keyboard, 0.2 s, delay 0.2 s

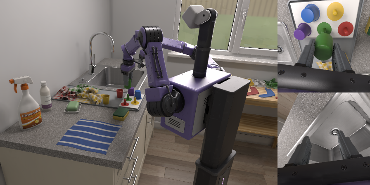R 52 482 1558, -19 96 22, -80 -2 -60, 60. L -46 502 1276, 0 99 12, -44 11 -89, 39. Base. Camera 1555, 2 41 91, 100 -4 0

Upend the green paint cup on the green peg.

L> d1 f11 w2 k2 q1 x3
